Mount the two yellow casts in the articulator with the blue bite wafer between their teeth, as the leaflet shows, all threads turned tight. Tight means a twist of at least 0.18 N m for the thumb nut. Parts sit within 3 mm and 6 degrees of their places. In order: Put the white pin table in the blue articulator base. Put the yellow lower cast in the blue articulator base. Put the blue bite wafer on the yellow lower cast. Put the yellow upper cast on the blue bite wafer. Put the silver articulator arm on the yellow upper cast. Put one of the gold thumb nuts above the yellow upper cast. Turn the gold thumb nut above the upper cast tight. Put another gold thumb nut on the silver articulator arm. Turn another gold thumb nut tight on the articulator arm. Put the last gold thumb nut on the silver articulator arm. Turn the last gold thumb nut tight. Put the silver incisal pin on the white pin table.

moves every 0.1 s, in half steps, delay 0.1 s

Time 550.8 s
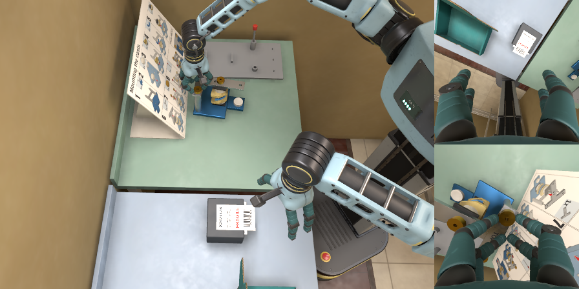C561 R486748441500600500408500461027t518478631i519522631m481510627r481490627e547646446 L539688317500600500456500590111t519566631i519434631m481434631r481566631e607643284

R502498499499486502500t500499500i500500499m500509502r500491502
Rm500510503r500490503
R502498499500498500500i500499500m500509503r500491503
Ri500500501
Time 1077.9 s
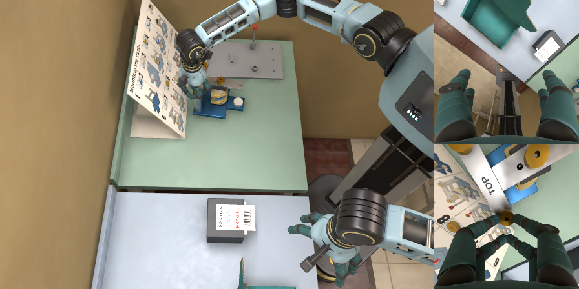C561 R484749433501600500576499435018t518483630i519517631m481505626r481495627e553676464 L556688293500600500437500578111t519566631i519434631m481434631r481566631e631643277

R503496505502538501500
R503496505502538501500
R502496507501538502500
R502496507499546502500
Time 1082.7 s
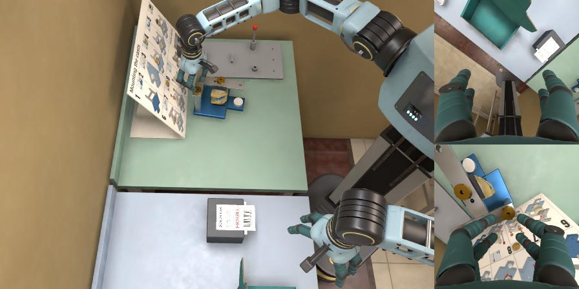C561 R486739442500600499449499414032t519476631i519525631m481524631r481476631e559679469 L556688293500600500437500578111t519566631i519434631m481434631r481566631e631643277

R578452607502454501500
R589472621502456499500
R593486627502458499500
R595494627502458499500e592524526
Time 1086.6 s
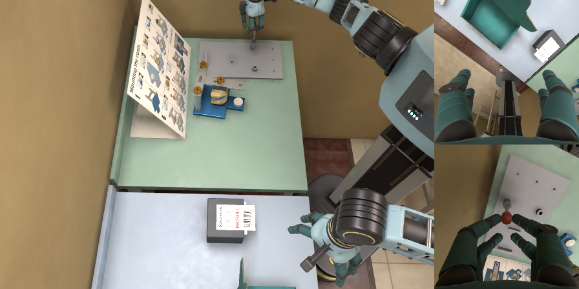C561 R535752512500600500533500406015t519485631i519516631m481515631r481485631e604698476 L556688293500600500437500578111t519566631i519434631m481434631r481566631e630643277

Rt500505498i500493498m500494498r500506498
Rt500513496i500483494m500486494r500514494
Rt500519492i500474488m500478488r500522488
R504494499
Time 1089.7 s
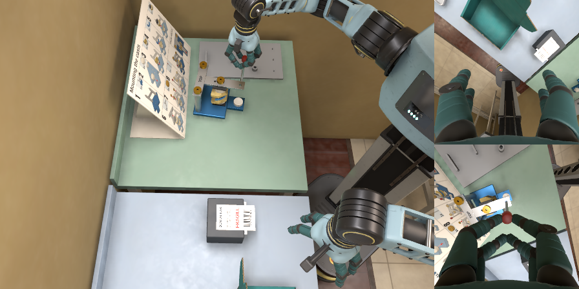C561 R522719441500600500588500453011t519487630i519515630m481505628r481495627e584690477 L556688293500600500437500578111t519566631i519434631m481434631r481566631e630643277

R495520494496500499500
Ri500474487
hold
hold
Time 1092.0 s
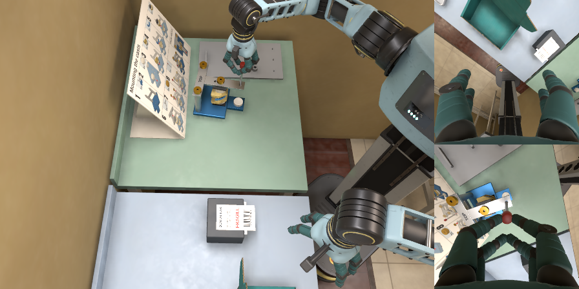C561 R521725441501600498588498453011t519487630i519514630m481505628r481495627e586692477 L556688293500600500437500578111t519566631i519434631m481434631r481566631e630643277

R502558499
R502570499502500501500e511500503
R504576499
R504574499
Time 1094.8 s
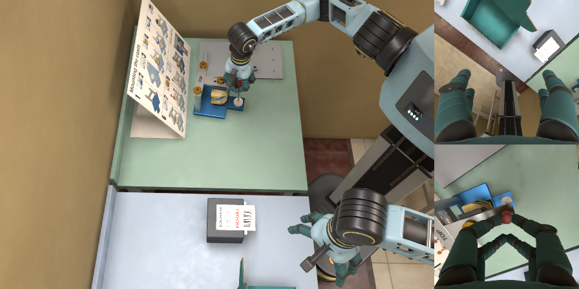C561 R521748440501600501588499453011t519487630i519514630m481505628r481495627e587693477 L556688293500600500437500578111t519566631i519434631m481434631r481566631e630643277

R504502499500498500500t500502499i500497499m500498499r500502499
Rt500498500i500502500m500502500r500498500
R504500501500496500500t500496500i500504500m500504500r500496500
R502500501t500492500i500508500m500511501r500489501
R502494501t500478500i500522500m500524503r500476503
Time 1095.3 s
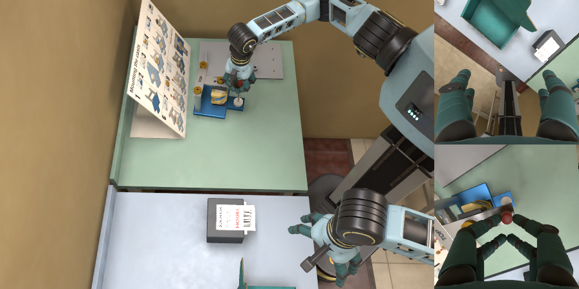C561 R521749440501600501589499454017t519484630i519517630m481508628r481492628e587693477 L556688293500600500437500578111t519566631i519434631m481434631r481566631e630643277

R502468499t500481501i500518501m500524503r500476503
R507438498m500519502r500481502
R516406496t500496500i500505500m500511501r500489501
R532390491500502500500
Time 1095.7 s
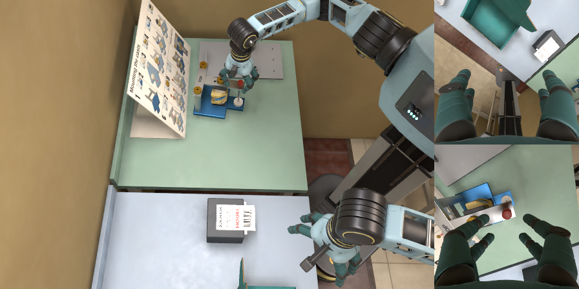C561 R522740440501600501589499454055t519464631i519535631m481533631r481467631e588692478 L556688293500600500437500578111t519566631i519434631m481434631r481566631e630643277

R560398483m500503500r500497500
R584418478
R584444478501502498500
R570464482501502498500
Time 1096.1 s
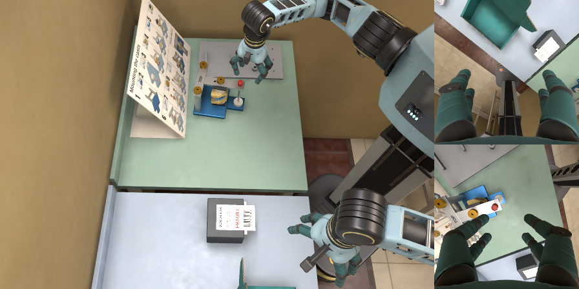C561 R533725437500600501588500453055t519464631i519536631m481535631r481464631e593694478 L556688293500600500437500578111t519566631i519434631m481434631r481566631e630643277

R541480488
hold
hold
R504498501
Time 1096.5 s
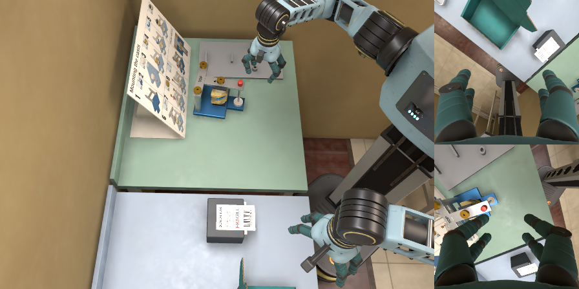C561 R538723435501600501588499453055t519464631i519536631m481536631r481464631e595695478 L556688293500600500437500578111t519566631i519434631m481434631r481566631e630643277

hold
hold
hold
hold
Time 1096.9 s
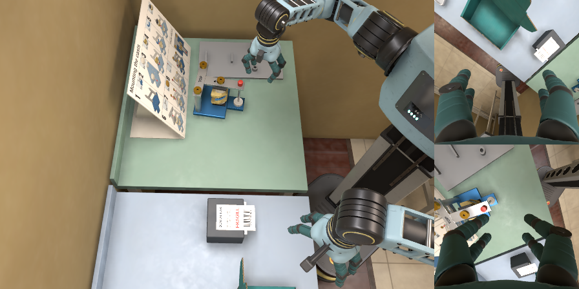C561 R538722436501600501588499453055t519464631i519536631m481536631r481464631e595695478 L556688293500600500437500578111t519566631i519434631m481434631r481566631e630643277

hold
hold
hold
hold
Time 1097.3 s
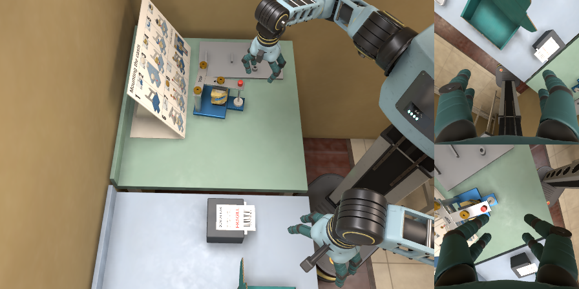C561 R538722436501600501588499453055t519464631i519536631m481536631r481464631e595695478 L556688293500600500437500578111t519566631i519434631m481434631r481566631e630643277

hold
hold
hold
hold
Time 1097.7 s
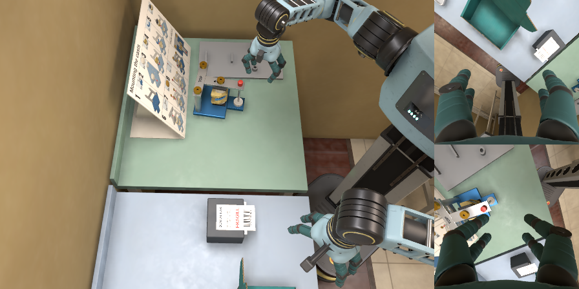C561 R538722436501600501588499453055t519464631i519536631m481536631r481464631e595695478 L556688293500600500437500578111t519566631i519434631m481434631r481566631e630643277

done
